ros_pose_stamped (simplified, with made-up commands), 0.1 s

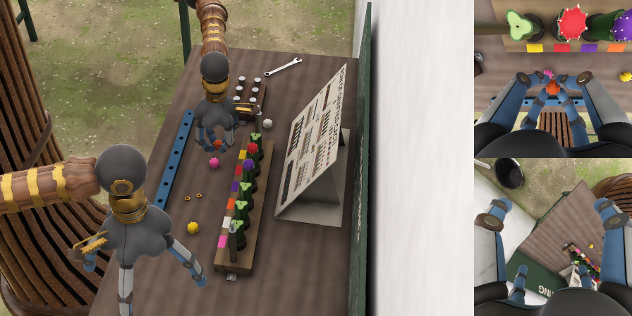R 558 -594 380, 0 0 -100, 0 100 0, 195, tips 0 -110 179, 109 0 179, 0 109 179, -109 0 179. L 567 46 117, -1 0 -100, 71 -71 -1, 25, tips 0 21 179, 22 0 180, 0 -23 179, -23 0 179. Base. Camera 858 -1196 1328, -13 69 -71, 99 17 -2
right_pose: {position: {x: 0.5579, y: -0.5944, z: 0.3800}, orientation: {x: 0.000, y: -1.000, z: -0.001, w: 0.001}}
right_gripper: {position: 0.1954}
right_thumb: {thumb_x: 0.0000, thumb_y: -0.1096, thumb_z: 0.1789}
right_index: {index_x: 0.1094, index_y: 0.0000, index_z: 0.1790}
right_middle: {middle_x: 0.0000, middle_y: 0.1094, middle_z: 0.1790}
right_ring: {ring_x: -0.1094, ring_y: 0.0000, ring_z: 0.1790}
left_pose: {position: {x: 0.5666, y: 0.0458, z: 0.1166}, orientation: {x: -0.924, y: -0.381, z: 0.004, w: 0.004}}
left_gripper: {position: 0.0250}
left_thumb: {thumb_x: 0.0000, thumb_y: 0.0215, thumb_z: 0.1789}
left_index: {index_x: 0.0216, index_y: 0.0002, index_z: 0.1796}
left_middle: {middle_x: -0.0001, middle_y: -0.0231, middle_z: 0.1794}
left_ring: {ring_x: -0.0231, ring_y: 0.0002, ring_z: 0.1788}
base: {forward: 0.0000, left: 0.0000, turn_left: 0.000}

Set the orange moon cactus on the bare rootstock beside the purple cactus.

right_pose: {position: {x: 0.5578, y: -0.5944, z: 0.3799}, orientation: {x: 0.000, y: -1.000, z: 0.000, w: 0.000}}
left_pose: {position: {x: 0.5933, y: 0.0061, z: 0.1429}, orientation: {x: -0.924, y: -0.382, z: 0.002, w: 0.000}}
left_gripper: {position: 0.0104}
left_thumb: {thumb_x: 0.0000, thumb_y: 0.0151, thumb_z: 0.1763}
left_index: {index_x: 0.0124, index_y: 0.0003, index_z: 0.1755}
left_middle: {middle_x: 0.0001, middle_y: -0.0138, middle_z: 0.1754}
left_ring: {ring_x: -0.0157, ring_y: 0.0002, ring_z: 0.1752}
